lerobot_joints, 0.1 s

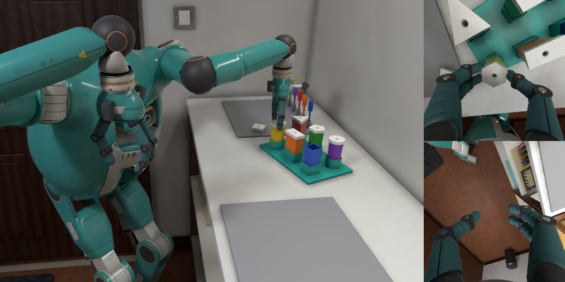R joints 115 90 -58 117 116 -106 41, 400 -274 1068, 0 0 -100, 95 31 0, 48, tips 0 -33 145, 12 32 147, -12 33 146. L joints 131 -14 103 119 -98 -95 44, 432 329 953, 2 1 -100, 53 -85 0, 38, tips 0 28 146, 12 -27 147, -12 -27 146. Torso joints 406. Base. Camera 922 -712 1434, -53 73 -44, 81 59 1
{"right_j1.pos": 114.6, "right_j2.pos": 89.8, "right_j3.pos": -58.0, "right_j4.pos": 117.0, "right_j5.pos": 116.3, "right_j6.pos": -106.2, "right_j7.pos": 41.2, "right_grip.pos": 38, "right_thumb_x.pos": 0.0, "right_thumb_y.pos": -33.2, "right_thumb_z.pos": 145.2, "right_index_x.pos": 11.5, "right_index_y.pos": 32.0, "right_index_z.pos": 146.6, "right_middle_x.pos": -11.5, "right_middle_y.pos": 32.6, "right_middle_z.pos": 146.2, "left_j1.pos": 131.4, "left_j2.pos": -13.8, "left_j3.pos": 102.7, "left_j4.pos": 118.6, "left_j5.pos": -98.4, "left_j6.pos": -94.5, "left_j7.pos": 44.2, "left_grip.pos": 30, "left_thumb_x.pos": 0.0, "left_thumb_y.pos": 27.8, "left_thumb_z.pos": 145.5, "left_index_x.pos": 11.5, "left_index_y.pos": -27.2, "left_index_z.pos": 147.0, "left_middle_x.pos": -11.5, "left_middle_y.pos": -27.4, "left_middle_z.pos": 146.5, "t1.pos": 405.7, "forward.pos": 0.0, "left.pos": 0.0, "turn_left.pos": 0.0}

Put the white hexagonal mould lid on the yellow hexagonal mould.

{"right_j1.pos": 114.7, "right_j2.pos": 89.7, "right_j3.pos": -58.0, "right_j4.pos": 117.0, "right_j5.pos": 116.3, "right_j6.pos": -106.2, "right_j7.pos": 41.2, "right_grip.pos": 38, "right_thumb_x.pos": 0.0, "right_thumb_y.pos": -33.3, "right_thumb_z.pos": 145.1, "right_index_x.pos": 11.5, "right_index_y.pos": 32.3, "right_index_z.pos": 146.1, "right_middle_x.pos": -11.5, "right_middle_y.pos": 32.3, "right_middle_z.pos": 146.2, "left_j1.pos": 131.2, "left_j2.pos": -14.0, "left_j3.pos": 102.8, "left_j4.pos": 118.8, "left_j5.pos": -98.2, "left_j6.pos": -94.4, "left_j7.pos": 44.5, "left_grip.pos": 19, "left_thumb_x.pos": 0.0, "left_thumb_y.pos": 16.9, "left_thumb_z.pos": 142.9, "left_index_x.pos": 11.5, "left_index_y.pos": -17.8, "left_index_z.pos": 144.9, "left_middle_x.pos": -11.5, "left_middle_y.pos": -19.0, "left_middle_z.pos": 145.0, "t1.pos": 405.4, "forward.pos": 0.0, "left.pos": 0.0, "turn_left.pos": 0.0}
